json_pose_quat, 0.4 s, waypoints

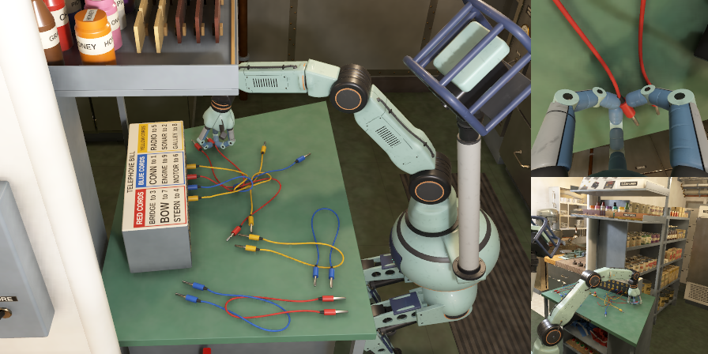R 613 -154 9, 16 -4 -99, 92 -36 17, 6, tips 0 -7 129, 13 10 131, -9 0 129. Base. Camera 521 1277 1112, -4 -76 -65, -100 3 2
{"arm": {"position": [0.613, -0.154, 0.009], "rotation": [0.064, 0.823, 0.562, 0.055], "gripper": 0.006, "thumb": [0.000, -0.007, 0.129], "index": [0.013, 0.010, 0.131], "middle": [-0.009, 0.000, 0.129]}, "base": [0.000, 0.000, 0.000]}

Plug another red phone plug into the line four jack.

{"arm": {"position": [0.575, -0.119, 0.076], "rotation": [0.061, 0.773, 0.630, 0.034], "gripper": 0.000, "thumb": [0.000, 0.002, 0.124], "index": [-0.003, -0.003, 0.119], "middle": [0.005, -0.003, 0.120]}}
